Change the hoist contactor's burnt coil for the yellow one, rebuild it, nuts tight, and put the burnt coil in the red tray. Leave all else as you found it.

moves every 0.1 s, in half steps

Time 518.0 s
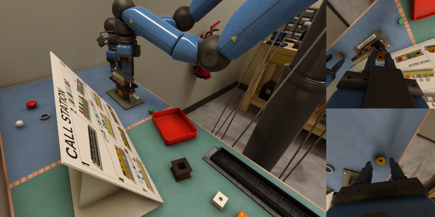C536 R445599460499600500532500595050e524528453 L470576407500600500484500401029e537535367

L500500500500508500500
L500500500500462500500
L500498500500424500500
L500498500500402500500
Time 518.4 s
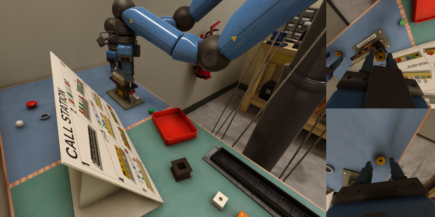C536 R445599460499600500532500595050e524528453 L470576407500600500505500400038e537535367

L500500500499392502500
L500500500499390502500
L503500499500392500500
L501498498500392500500
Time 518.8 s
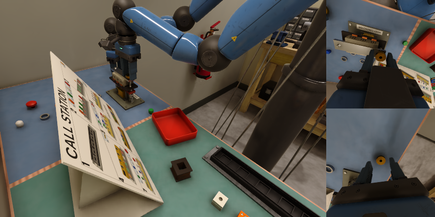C536 R445599460499600500532500595050e524528453 L470576407500600500577500436038e537535367

L500500500500390500500
L500500500500390500500
L500500500500392500500
L500498500500392500500
